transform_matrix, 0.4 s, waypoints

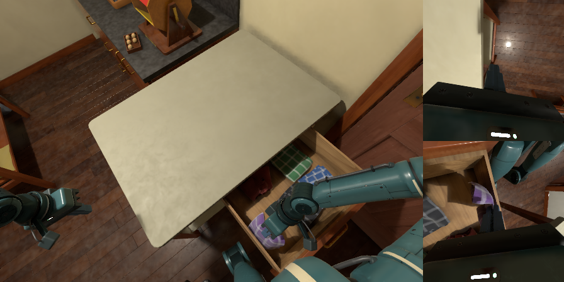R 157 -272 813, -9 47 -88, -2 88 47, 3. L 490 124 957, 0 -17 -99, 10 98 -17, 0. Base. Camera 209 -175 1505, 41 -17 -90, -56 -83 -9
right matrix: -0.995 -0.015 -0.094 0.157 -0.058 0.881 0.470 -0.272 0.076 0.473 -0.878 0.813; gripper: 0.003
left matrix: -0.995 0.099 -0.003 0.490 0.098 0.981 -0.167 0.124 -0.014 -0.167 -0.986 0.957; gripper: 0.000
base: 0.000 0.000 0.000

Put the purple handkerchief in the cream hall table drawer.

right matrix: -0.997 -0.026 -0.075 0.156 -0.059 0.873 0.484 -0.271 0.053 0.487 -0.872 0.800; gripper: 0.006
left matrix: -0.995 0.099 -0.003 0.490 0.098 0.981 -0.167 0.124 -0.014 -0.167 -0.986 0.956
